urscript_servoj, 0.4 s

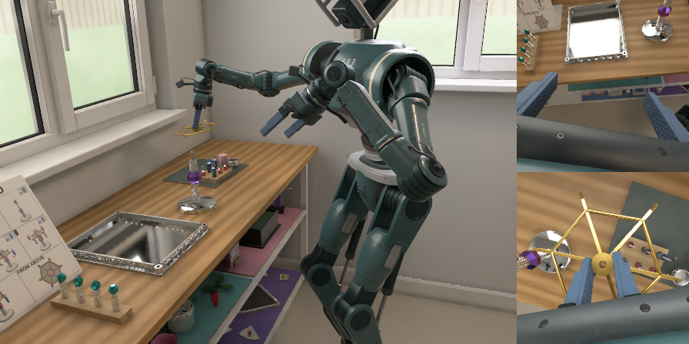R joints 44 64 -30 100 -114 97 33, 486 -419 251, 26 -5 -97, -21 -98 -1, 25. L joints 28 52 -3 144 -109 91 -1, 388 194 356, 59 -43 -68, -76 -60 -27, 110. Torso joints 434. Base. Camera 792 1293 660, -29 -90 -33, -95 31 -3
servoj([0.7744, 1.1199, -0.5283, 1.7460, -1.9942, 1.6850, 0.5838]) # right
rq_move(197) # right
servoj([0.4947, 0.9076, -0.0589, 2.5096, -1.8959, 1.5844, -0.0191]) # left
rq_move(0) # left
set_torso([0.434])
set_base([0.000, 0.000, 0.0000])

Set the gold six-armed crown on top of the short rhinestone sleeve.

servoj([0.8376, 0.9521, -0.5827, 1.9011, -2.0889, 1.7281, 0.6386]) # right
rq_move(255) # right
servoj([0.4964, 0.9077, -0.0587, 2.5094, -1.8944, 1.5850, -0.0186]) # left
